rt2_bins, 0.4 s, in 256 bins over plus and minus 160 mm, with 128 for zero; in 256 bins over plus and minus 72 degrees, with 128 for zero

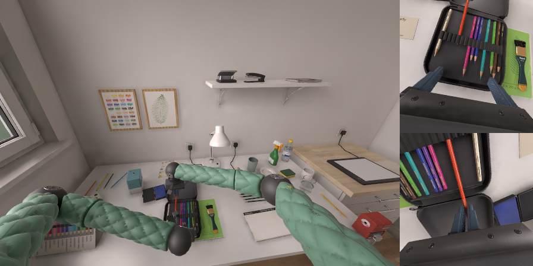R 758 251 60, 9 2 -100, -25 97 0, 7. L 545 158 51, 55 14 -83, 25 -97 0, 104. Base. Camera 154 18 790, 89 13 -43, 14 -99 0

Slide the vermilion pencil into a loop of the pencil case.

0 112 124 128 128 128 128 255 128 128 128 128 128 128 15 128 128 128
